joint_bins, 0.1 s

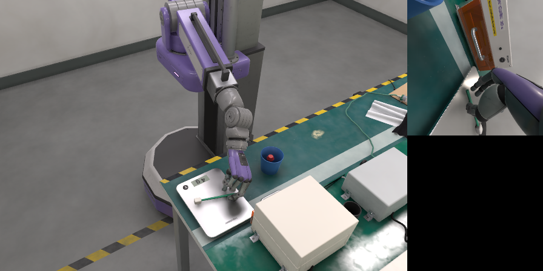R joints -79 78 52 -32 -37 -4, 243 626 37, 55 0 -84, 0 100 0, 26, tips 15 29 122, 24 72 123, 6 67 123, -8 31 76, -18 32 68. Torso joints 580. Camera 655 1140 894, -38 -62 -69, -86 52 1

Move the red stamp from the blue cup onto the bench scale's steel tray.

128 128 128 128 128 128 81 128 128 128 128 127 128 128 128 128 128 128 128 128 128 129 128
